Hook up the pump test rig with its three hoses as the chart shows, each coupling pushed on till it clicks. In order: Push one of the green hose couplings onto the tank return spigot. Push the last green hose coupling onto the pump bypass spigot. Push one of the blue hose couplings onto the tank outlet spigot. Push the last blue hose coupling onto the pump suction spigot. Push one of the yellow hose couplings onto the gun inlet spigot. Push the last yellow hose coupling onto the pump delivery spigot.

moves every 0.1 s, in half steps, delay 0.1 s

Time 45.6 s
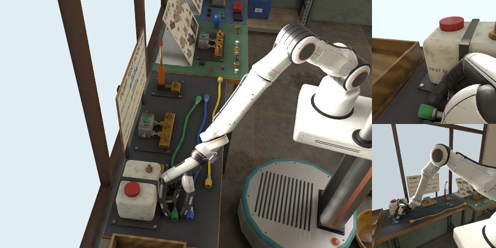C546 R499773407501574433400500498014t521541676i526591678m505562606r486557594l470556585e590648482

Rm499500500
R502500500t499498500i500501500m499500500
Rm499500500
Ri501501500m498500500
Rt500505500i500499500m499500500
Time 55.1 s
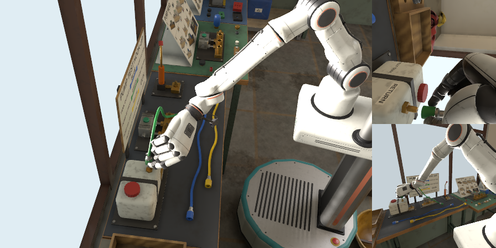C546 R479731433420560494504495400004t517551676i523589677m509565588r485561579l469560572e603627496

hold
hold
R502496502498500498500
R502498502495502497500
R502500502494504493500
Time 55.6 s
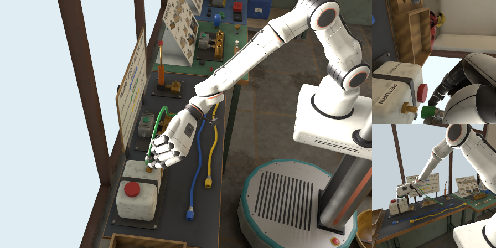C546 R479731433421561493503493400004t517551676i523589677m509565588r485561579l469560572e603627496

R502504502494506491500
R502508502495504495500
R502514502
R503516503
R503516503500500500500
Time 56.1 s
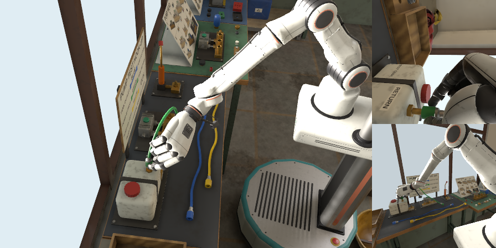C546 R479735433424564493500490401004t517551676i523589677m509565588r485561579l469560572e601629495

R504516501
R502514502t502511497i501488496
R503512503t507517495i501486496
R503510503t508520494i501484495
Rt507522493i502481494
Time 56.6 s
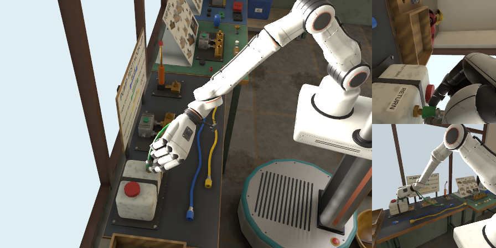C546 R479738433424564493500490401004t517552676i522589677m509565588r485561579l469560572e600630495

Rt506525491i503478492
Rt507527490i504475492
hold
Rt507527490
Ri504475491
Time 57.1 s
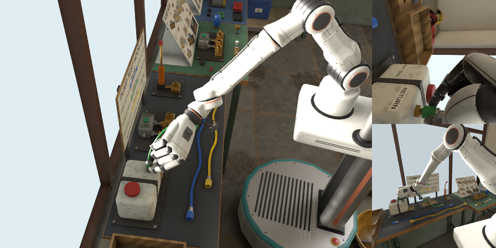C546 R479738433424564493500490401003t517553676i522589677m509564588r485561579l469560572e600630495

hold
Rm500499501r500500501l500500501
R502498502t506517494i502482494m500500503r500499502l501498503
R502494500t505500499i500494499m500500507r500498505l501498504
R500490500500498500500t504490501i499502501m500498514r500497512l501498507
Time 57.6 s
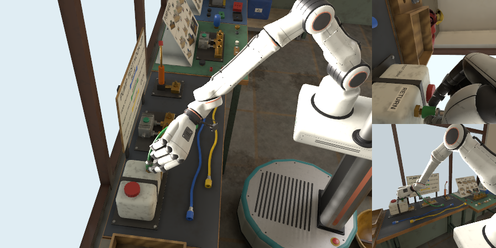C546 R479737433424564493501490401005t519550676i522589678m509564594r485559583l469557575e600630495

R500484500498494500500t503489501i499503501m500499508
R497476503496492501500t502491500
R496472501496492499500t500497500m500500503r500500503l501500502
R496474501496492499500m500499505r500499503l501500502
R498480500498494500500l500500502
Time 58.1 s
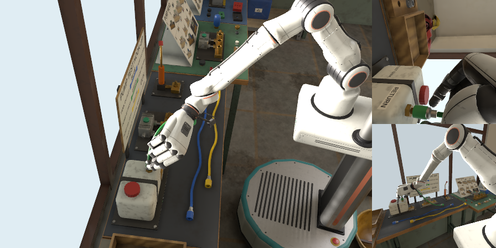C546 R478732432425564487507487401015t522540677i522592678m509562603r486557593l469557581e600629497

R500488500498496500500m500500502l500500502
hold
Rr500500499l501499502
hold
hold
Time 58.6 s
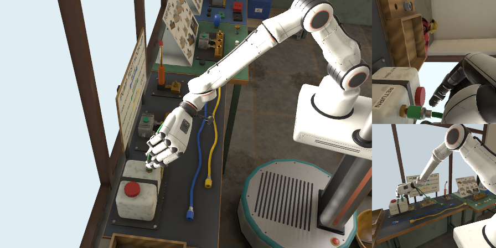C546 R478731432425564485508486401015t522541677i522592678m509562605r486557594l470556584e600629497

hold
hold
hold
hold
hold
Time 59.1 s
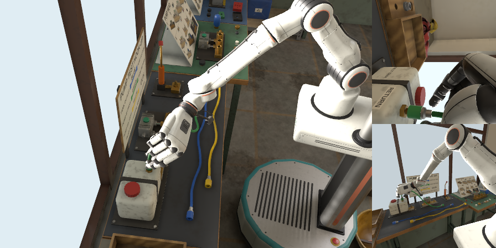C546 R478731432425564485508486401015t522541677i522592678m509562605r486557594l470556584e600629497

hold
hold
Ri500498500
Rt500505500i501493500
hold
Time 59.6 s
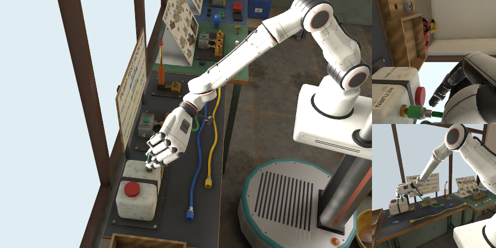C546 R478731432425564485508486401012t522542677i522590679m509562605r486557594l470556584e600629497

Rt500505500i501493500
Rt499504500i500494500
Rt499504500i500494500
Rt500501500i500497499
Rt501512497i502486496m500500498r500501498l501500499
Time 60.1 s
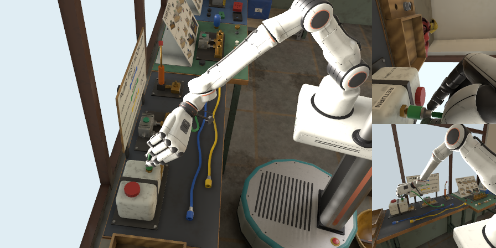C546 R478731432425564485508486401004t521547677i522582679m509562605r486557594l470556584e600629497

Rt502523492i504476491m500499495r500500496l501500496
Rt503531489i506470487r500500496
Rt503531489i506470487m500500495r500500496l501501496
Ri506470487m500500495r500500496l501501496
Rt503532488i506469486m500500496r500501496
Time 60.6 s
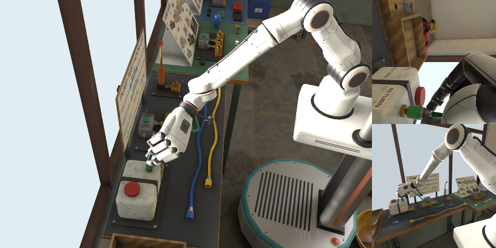C546 R478731432425564485508486401001t521548677i523579678m509561598r486557588l470557578e600629497

Rm500500496r500501496l500501497
Rm500500496r500501496l500501497
Rm500500496r500501496l500501497
Rm500501496r500501497l500501497
hold
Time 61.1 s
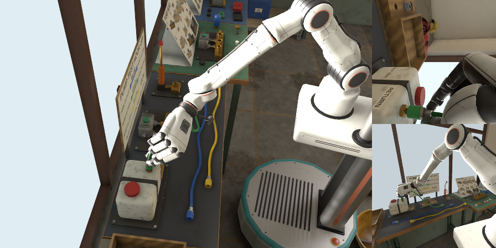C546 R478731432425564485508486401002t521549677i523579678m509564590r486559580l469559573e600629497

Rm500502498r499502498l500501499
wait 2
R502504502m500500499r500502499
R503512503
R503520503t504533487i506467485
R503526505
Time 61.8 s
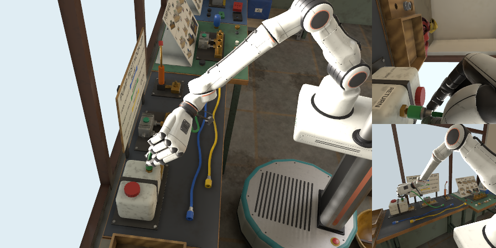C546 R478732432424563484509486401001t520549676i523580678m510564589r486561579l469559572e599630497

R504530507
R504534509t505532488
R504532511
R505530513
hold
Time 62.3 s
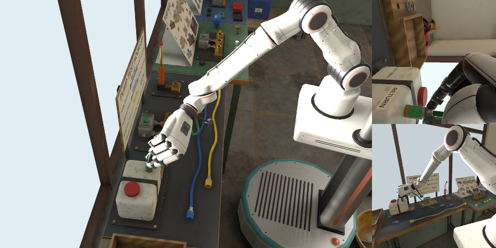C546 R478734432424563484509485402000t519551676i523582679m510564589r486561579l469559572e598631497

hold
R504526511
R504518509
R502506510
R502496510
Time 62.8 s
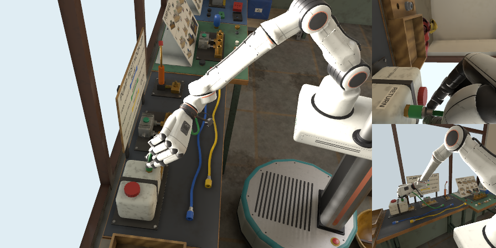C546 R478733432424563484509485401000t520552676i523582679m510564589r486561579l469559572e598631497

R502488508
R502488508
hold
hold
hold
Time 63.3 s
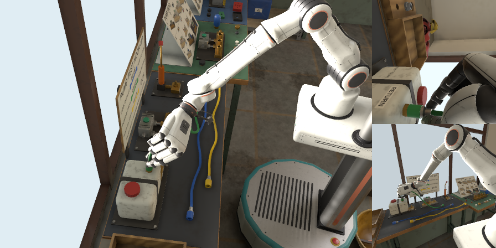C546 R477733433425564484509486401000t521551676i524582679m510564589r486561579l469559572e599630498

R502496502500500500500
hold
hold
hold
R502498502500500500500
hold
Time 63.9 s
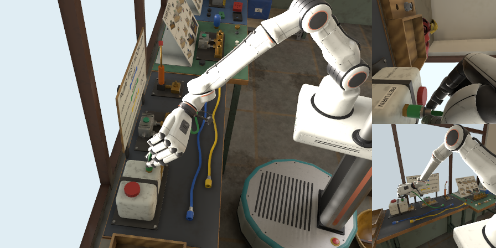C546 R477733432425564484509486401000t521551676i524581679m510564589r486561579l469559572e599630498

hold
hold
R502496502i505466485
R503494505t503519493i503478491m500500503r500499502l501499502
R502492508502502502500t501500498i500499497m500499506r500497509l501497507
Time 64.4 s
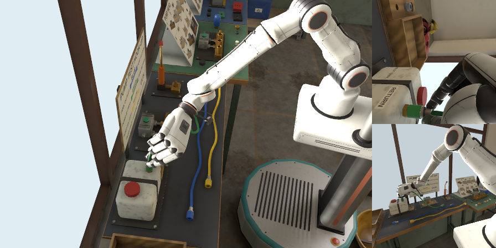C546 R478733432425565484509486401000t521551676i523581679m510564589r486561580l469559572e599630498

Rt500488500i498512499m499499514r500499509l502496509
R503492505t500486501i497513499m499499508r500499506l501498508
Ri498512501r500500503l500499505
Rt500496501i499504501m500500503r500500503
Rt500500501i500499500r500500503
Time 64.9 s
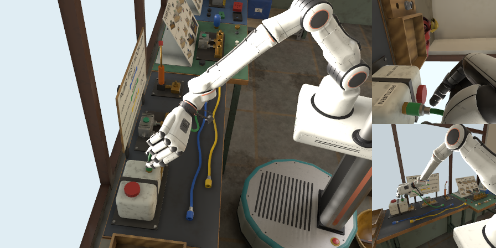C546 R477732433425564485508487401021t521537677i521596678m509562601r486558591l470555584e599630498

Rt500501500m500500503
Rm500500503r500499502
Rm500500502
R507496503
R513496503
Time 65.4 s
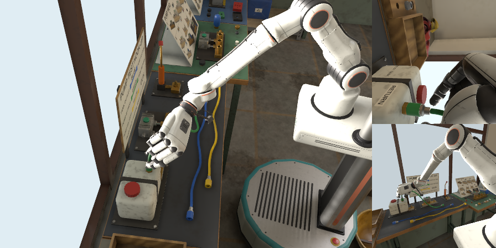C546 R478732433425564485508487401019t521538677i522595678m509562605r486557594l470555584e600629498

R524494505
R532490506
R540486506
R540484504
R529488504
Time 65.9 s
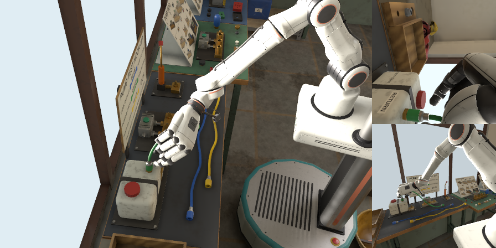C546 R486730434425564485508487401019t521538677i522595678m509562605r486557594l470555584e606624499

R517492503500500500500
hold
R504498501
hold
hold
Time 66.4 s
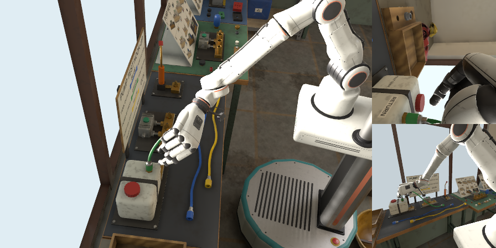C546 R488729435425564485508487401019t521538677i522595678m509562605r486557594l470555584e607623499

hold
R503498503
R506498507500502500500
R512500518498510498500
R518500529498516498500
R526502544495524497500
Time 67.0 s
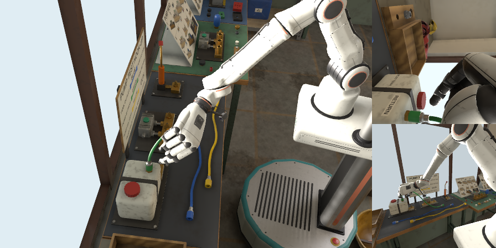C546 R490730438424565489502485401019t521538677i522595678m509562605r486557594l470555584e609622500

R530504553495530495500
R531508561497534495500
R531508561497536497500
R530508563497536495500
R530506563497536495500
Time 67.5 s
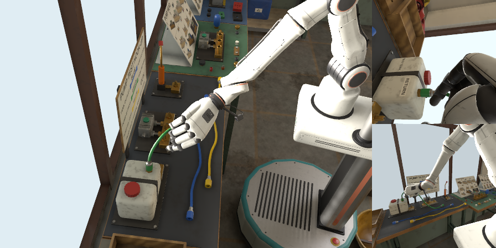C546 R498732455427568508471481406019t521539677i522595678m509562605r486557594l470555584e618616502

R528506564497536495500
R525508562499536494500
R522508563499536494500
R522508563497536495500
R520508563497536495500
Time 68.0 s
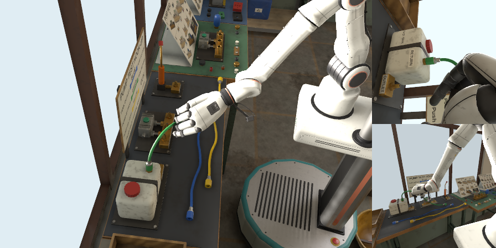C546 R504735473437573527442479421019t521538677i522595678m509562605r486557594l470555584e625613504

R518508566499538494500
R516508564499538494500
R511510563499536494500
R508510566501536494500
R505512564501538494500
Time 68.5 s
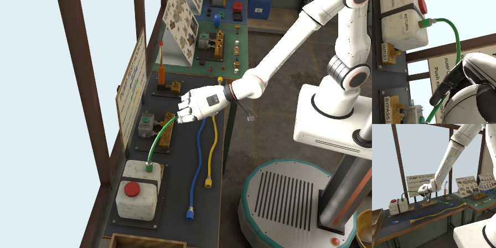C546 R509738491454578543418481446019t521538677i522595678m509562605r486557594l470555584e627612504

R502512565499538494500
R500512566499538494500
R497514564499538494500
R495514564501538494500
R495514564500536492500
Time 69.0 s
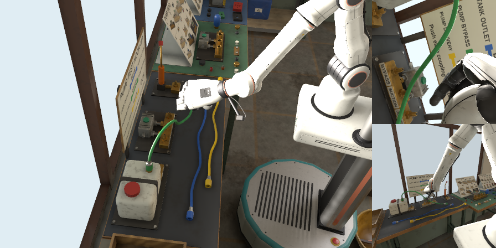C546 R509743509476581553403486478019t521538677i522595678m509562605r486557594l470555584e621614504

R493512565500536492500
R491512563501536494500
R491514563499536494500
R491514561498534492500
R491512563498534492500
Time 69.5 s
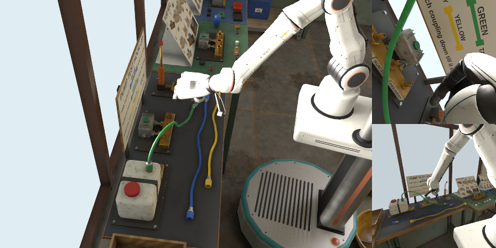C546 R508747526501584554401493511019t521538677i522595678m509562605r486557594l470555584e612619505

R492512561500534492500
R492510557501532494500
R492508547499526496500
R495506536499520496500
R498502521502512498500
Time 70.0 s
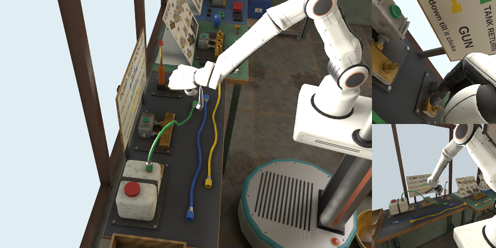C546 R507751539520584550407500538019t521538677i522595678m509562605r486557594l470555584e603625508

R500498510
hold
hold
R500498502500500500500
hold
R502498502
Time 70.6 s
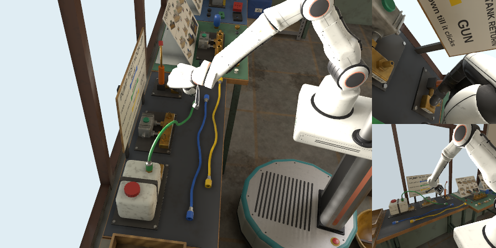C546 R507751541522584550408500539019t521538677i522595678m509562605r486557594l470555584e602626508

hold
hold
R504502501t500501500
R509508502t501507499i501493499m500500499r500500499l501501499
R520520506500496500500t500502500i500498500m499500500r500499500l501500500
R531532510498494500500t500505499i500495499
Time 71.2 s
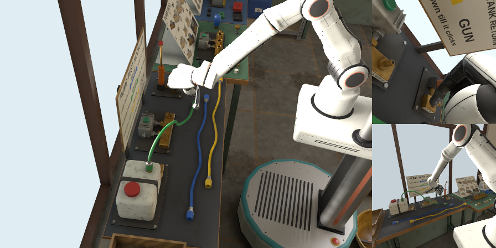C546 R508752541522584550408500539013t522542676i522591678m509562605r486557593l470556584e602626508

R539544512498494502500t501512497i501488497m500500496r500500496l500501497
R541548512498494502500t500498500i499501500m500500501r499500500l500500501
R535546509498494500500
R527544511t499492502i499507502r500500502l500500502
R519540510500498500500
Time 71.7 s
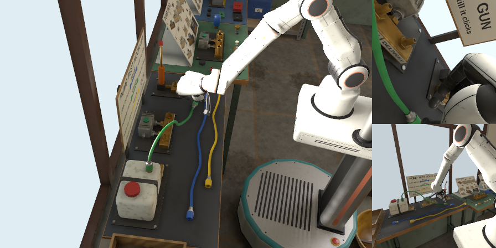C546 R517764543518585550406500534013t521542676i522590677m509562606r485557594l470555585e601627509

R510534508
R505524505i500501500m499500500
R505518505
R503508503i500501500
R502502502i500501500
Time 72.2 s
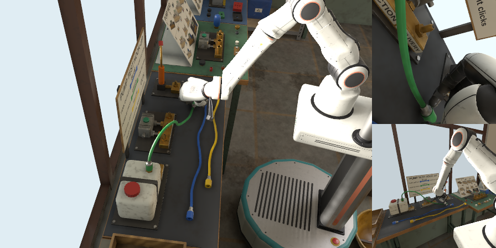C546 R519772545518584551406500533015t521541677i522591678m508562606r486557594l470556585e597630510

hold
Ri500501500m499500499
hold
Ri501501500
Rt500503500i501499500
Rt500505500i501497500m499499500
Rt500505500
Rt500505500i500497500
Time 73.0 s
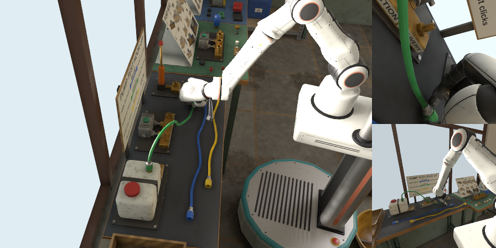C546 R519773545518584551406500533010t521544677i524589678m507562605r486557594l470556585e597630510

Rt500505500i500497500
Rt500501500i499500500
Rt501510497i500490497m501500498r500501498l501500498
Rt502520493i502480493m501500495r500500496l501500496
Rt503527490i503473490r500500496
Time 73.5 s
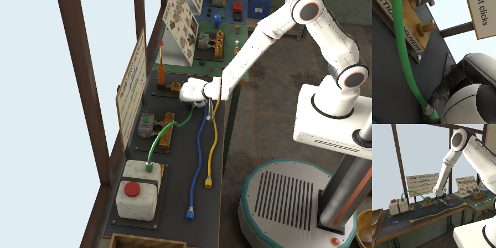C546 R519773545518584551406500533005t521548677i524588678m507561604r486557592l470556583e597630510

Rm501500495r500500496l501501496
Rt503526491i502473490m501500496r500500496l501501496
Rm501500496r500501496
Rm501500496r500501496l500501497
Rm501500496r500501496l500501497
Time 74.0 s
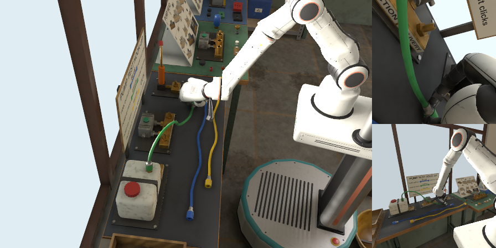C546 R519773545518584551406500533004t521549676i524587678m509562597r486557585l470557577e597630510

Rm500500496r499501496l500501497
Rm500500496r499501497l500501497
hold
R502494502m500502498r500502498l500501499
R502482500500500502500
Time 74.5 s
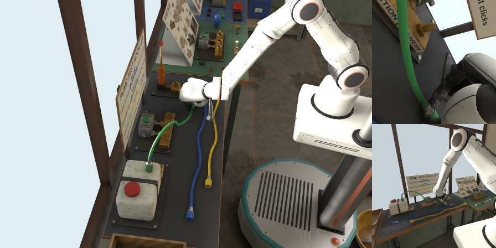C546 R519773545518584551406500533004t521549676i523587678m509562591r486559581l469559573e597630510

R500470498501502504500
R494462491501506506500
R488460482504510509500
R480464472505516515500
R474470463508522521500
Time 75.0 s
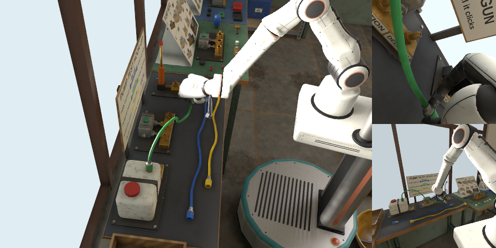C546 R515764541515585551409492540005t521549676i523587678m509564590r486560580l469559572e600627507

R471476461509524523500
R472480463507526523500
R473480467505526525500
R475482469503524526500
R480484472501524526500
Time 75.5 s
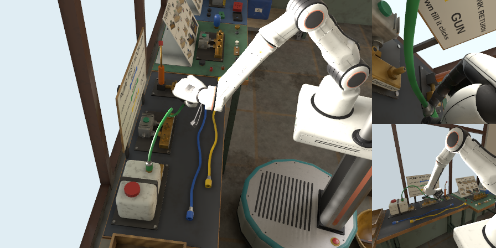C546 R508758532508585552423472558005t521549676i523587678m509564590r486560580l469559572e596633498

R480484474500524527500
R482484475498522527500
R485486477496522528500
R485488477494522528500
R487488476494522530500
